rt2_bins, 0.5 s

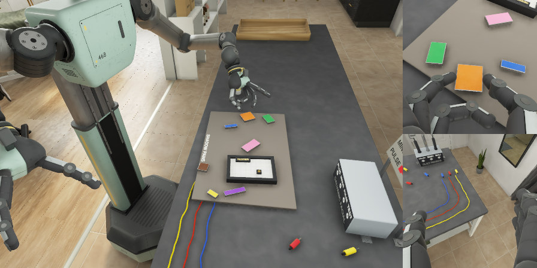R 475 -536 1265, 81 -20 -56, -15 -98 13, 126, tips 0 -75 145, 23 74 147, 0 74 147, -23 74 147. L 554 243 990, 54 -51 -67, -69 -72 0, 38, tips 0 28 145, 23 -104 128, 0 -27 147, -23 22 98. Base. Camera 839 -632 1634, -39 65 -66, 89 46 -7

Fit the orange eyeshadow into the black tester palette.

0 128 128 128 128 128 128 0 128 128 128 128 128 128 128 128 128 128 128 128 129 127 118 130 130 128 178 128 128 128 128 128 128 128 128 128 128 128 128 128 128 128
